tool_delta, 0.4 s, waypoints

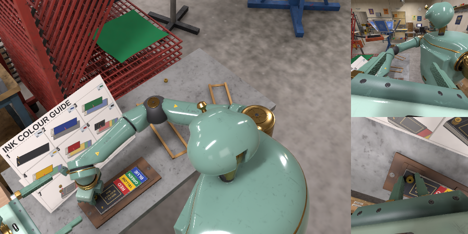R -276 1158 517, 0 100 0, 16 0 99, 27. L -255 763 334, 74 7 67, 64 23 -73, 110. Base. Camera 1201, 0 80 60, 100 0 0

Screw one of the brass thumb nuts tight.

R501500499500501400500 L500500500 B500500500
